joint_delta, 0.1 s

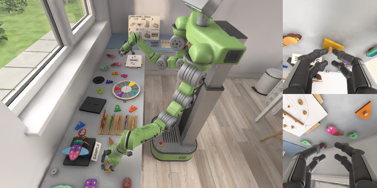R joints 27 -24 84 67 139 106 65, 530 -459 159, 50 -40 -77, 61 79 -1, 24, tips 18 -20 147, 18 20 147, -18 20 147, -18 -20 147. L joints 42 6 33 81 160 112 26, 533 515 34, 52 10 -85, -18 98 0, 11, tips 18 14 146, 18 -13 145, -18 -13 145, -18 12 145. Torso joints 577. Base. Camera 355 803 840, -1 -72 -70, -100 0 2

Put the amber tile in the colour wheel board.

Rt500500500i500500500m500500500r500500500 L500500499500501498500496t500498501i500501502m500501502r500499502 B500500500
